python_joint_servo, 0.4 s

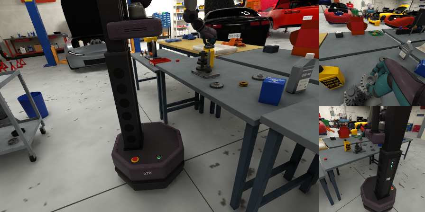R joints 0 47 15 132 4 -45 30, 463 148 886, 16 50 -85, 95 -30 0, 15, tips 14 26 124, 15 68 125, 6 45 62, -10 42 56, -22 42 51. Torso joints 745. Base. Camera 113 -984 1059, 0 88 -47, 100 -3 -7
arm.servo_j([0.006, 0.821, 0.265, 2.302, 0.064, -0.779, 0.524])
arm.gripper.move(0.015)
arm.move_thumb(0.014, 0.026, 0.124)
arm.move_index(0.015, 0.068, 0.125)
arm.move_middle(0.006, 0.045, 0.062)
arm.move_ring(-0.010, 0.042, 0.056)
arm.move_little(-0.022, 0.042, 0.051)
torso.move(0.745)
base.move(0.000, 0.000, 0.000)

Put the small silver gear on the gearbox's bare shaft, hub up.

arm.servo_j([-0.009, 0.857, 0.257, 2.281, 0.074, -0.789, 0.514])
arm.gripper.move(0.000)
arm.move_thumb(0.017, 0.045, 0.118)
arm.move_index(0.018, 0.050, 0.120)
arm.move_ring(-0.010, 0.043, 0.056)
